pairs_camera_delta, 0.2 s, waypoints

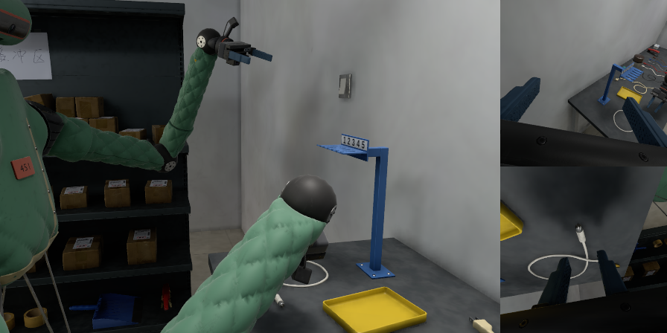R 64 208 763, -13 73 67, -97 5 -25, 36. L 25 -341 1243, 79 40 -47, -59 27 -76, 110. Camera 1223, 0 -98 -19

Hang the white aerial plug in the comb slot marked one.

R: position x=-2 y=+21 z=+12 rotation rx=+0.0 ry=+0.0 rz=-0.1 | L: position x=+0 y=+0 z=+0 rotation rx=+0.0 ry=+0.0 rz=-0.1
